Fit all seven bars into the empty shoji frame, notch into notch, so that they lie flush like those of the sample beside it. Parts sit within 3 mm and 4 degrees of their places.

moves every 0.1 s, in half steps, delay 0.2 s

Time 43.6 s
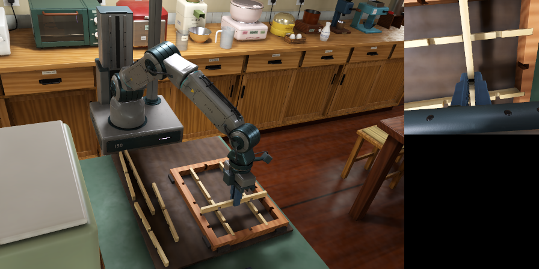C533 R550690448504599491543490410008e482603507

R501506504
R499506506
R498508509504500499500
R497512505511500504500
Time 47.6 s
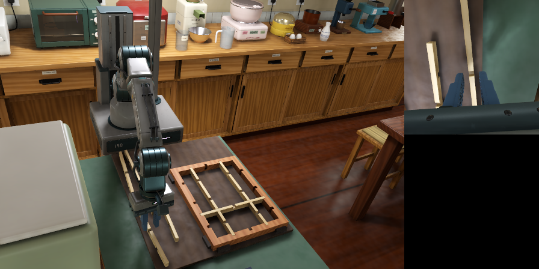C533 R488692419500600500413500451023e462604498

R500516500500500498477
R500510500
hold
hold
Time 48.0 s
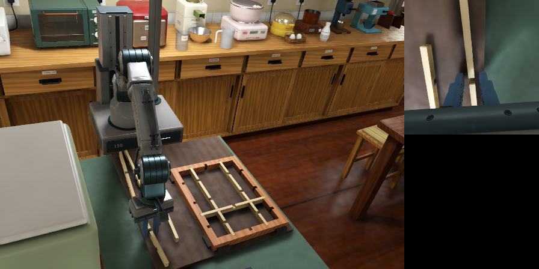C533 R488698419500600500413500451012e463605497

R500498500
R500474500
R502450501500498500500
R518442506500488500500
R537454510500476500500
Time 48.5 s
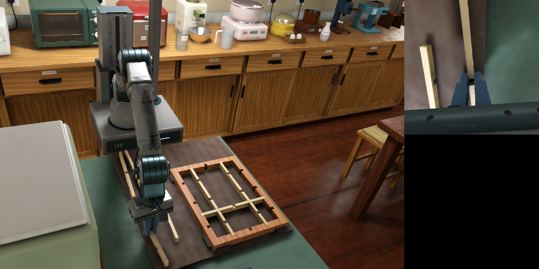C533 R488696419501600500413501451008e462605497

R561476516500462502500
R579492522500450500500
R592500524500442500500
R594500525500438500500
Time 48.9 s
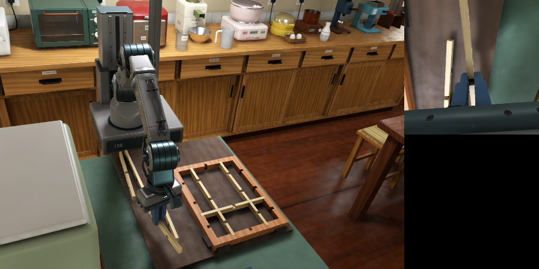C533 R495687421500600500422500438008e464602500

R597500527500438500500
R599500526500438500500
R598500524496438501500
R598502524494438501500
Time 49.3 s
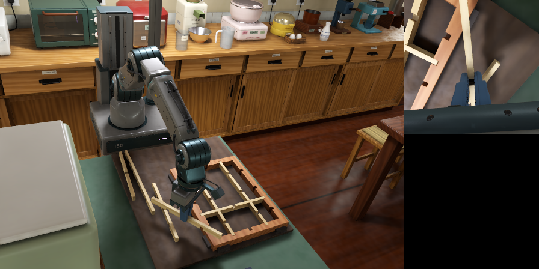C533 R514687427500600501456501410008e471605500

R598500524494438499500
R596502525494438499500
R591506522491442498500
R583512522491448498500
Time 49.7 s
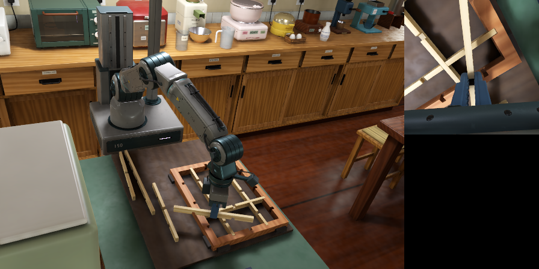C533 R535687432500600498499498400008e480610501

R565516515493458497500
R548516511495470497500
R524510505495484497500
hold
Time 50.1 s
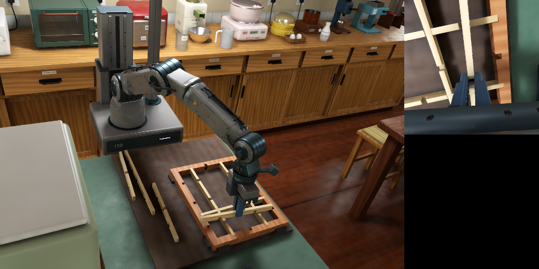C533 R552689437503600493537492407008e488614502

R500500500
hold
hold
R498508500
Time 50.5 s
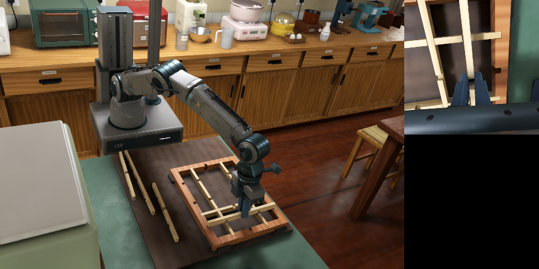C533 R555690437505599491543490410008e489615502

R498514500
R500512502
R503506503
R499508506502500501500
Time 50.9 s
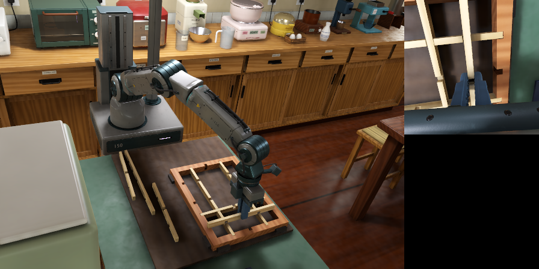C533 R555692437505599491543489410008e489615502

R498508509
R499514504512500505500
R500512498519500510500
R500518498516500507500
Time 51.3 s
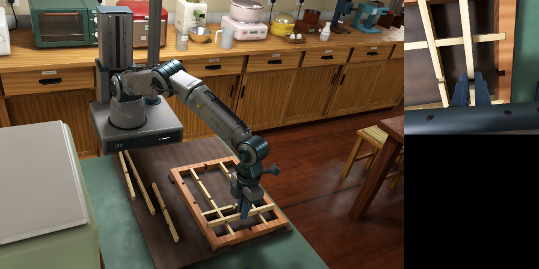C533 R555693438505600491543490410008e489615502

R500516500
R500514500500500500500
R500512500
R502508500
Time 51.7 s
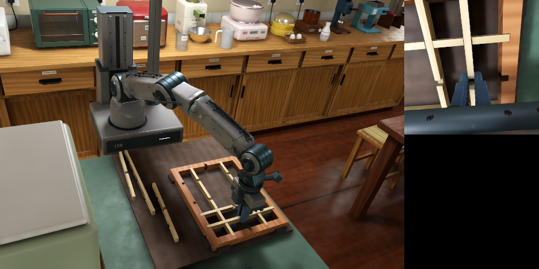C533 R555696438501600500543500410008e492623499

hold
hold
R500504500500500500515
R500496500
